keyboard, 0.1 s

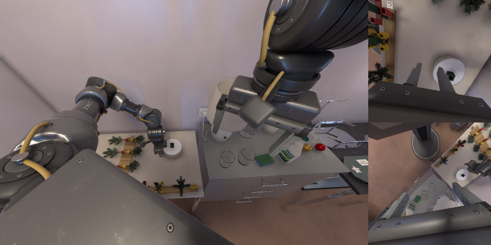R 129 219 155, 0 100 0, -88 0 48, 110. L -144 702 386, 0 100 1, -6 -1 100, 40. Base. Camera 868, 0 74 67, 100 0 0

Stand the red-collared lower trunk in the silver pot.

L> a12 r3 s23
